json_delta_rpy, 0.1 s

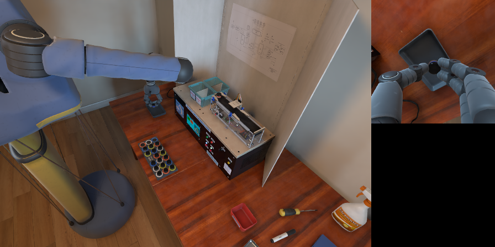R 636 46 77, 1 1 -100, -69 72 0, 18, tips 0 -21 176, 15 19 178, -15 20 178. Base. Camera 91 -1060 1077, 43 56 -71, 80 -60 1

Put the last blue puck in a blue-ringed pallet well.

{"arm": {"position": {"x": -11.3, "y": -19.6, "z": 0.2}, "rotation": {"roll": 0.0, "pitch": -0.1, "yaw": -0.5}, "grip": 0.02}}
